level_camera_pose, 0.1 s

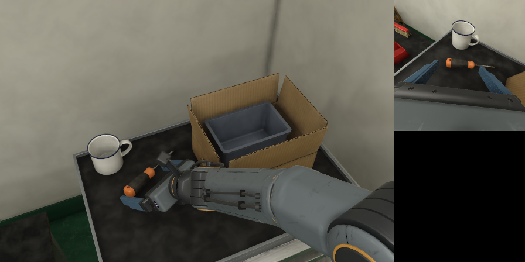R -144 812 571, -58 64 50, 65 0 76, 128. Camera 858, -1 73 68, 100 2 0
R464703393442564550565500576128

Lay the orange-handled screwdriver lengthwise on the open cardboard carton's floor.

hold
